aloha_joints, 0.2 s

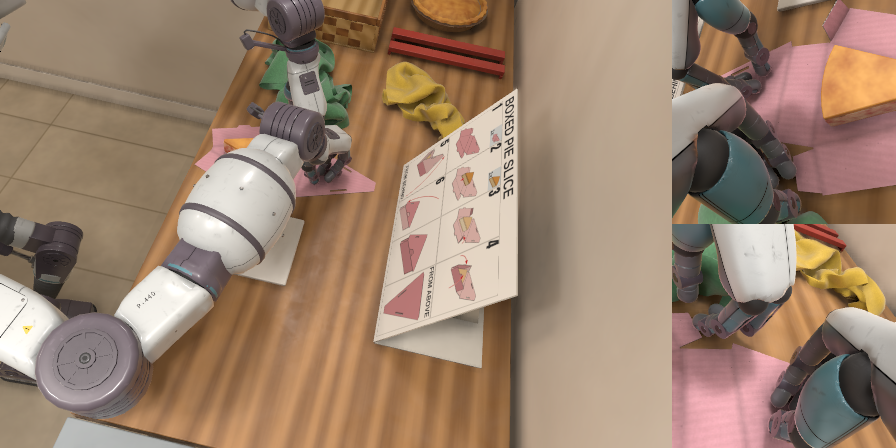R joints 119 29 -80 94 -107 63 -155, 811 64 21, -5 2 -100, 74 68 -2, 5, tips 21 45 153, 29 70 154, 6 71 153. L joints 139 49 -103 100 96 -67 -13, 763 204 28, -7 34 -94, -47 82 33, 13, tips 21 -42 153, 30 -75 155, 6 -75 154. Torso joints 288. Camera 756 -633 857, 9 56 -82, 99 0 10
[2.417, 0.849, -1.790, 1.741, 1.674, -1.174, -0.227, 0.11, 0.021, -0.042, 0.153, 0.030, -0.075, 0.155, 0.006, -0.075, 0.154, 2.080, 0.511, -1.398, 1.647, -1.863, 1.098, -2.708, 0.04, 0.021, 0.045, 0.153, 0.029, 0.070, 0.154, 0.006, 0.071, 0.153, 0.288]

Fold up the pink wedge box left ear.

[2.424, 0.850, -1.784, 1.745, 1.682, -1.187, -0.225, 0.11, 0.021, -0.041, 0.154, 0.031, -0.076, 0.155, 0.005, -0.074, 0.155, 2.069, 0.511, -1.404, 1.646, -1.871, 1.088, -2.706, 0.03, 0.021, 0.046, 0.152, 0.030, 0.071, 0.154, 0.006, 0.072, 0.153, 0.288]
